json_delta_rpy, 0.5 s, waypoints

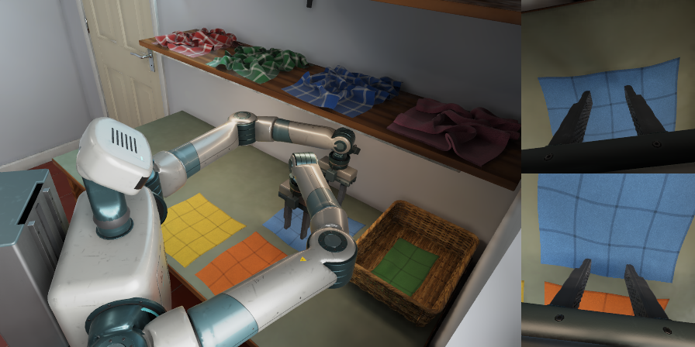R 529 244 828, 1 0 -100, 58 -82 0, 55. L 695 354 828, 0 0 -100, 57 -82 0, 54. Base. Camera 208 -545 1647, 20 79 -58, 98 -21 4

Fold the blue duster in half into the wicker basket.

{"right": {"position": {"x": 0.6, "y": 0.1, "z": -35.2}, "rotation": {"roll": 0.4, "pitch": 0.3, "yaw": 0.0}}, "left": {"position": {"x": 1.2, "y": -0.8, "z": -36.0}}}
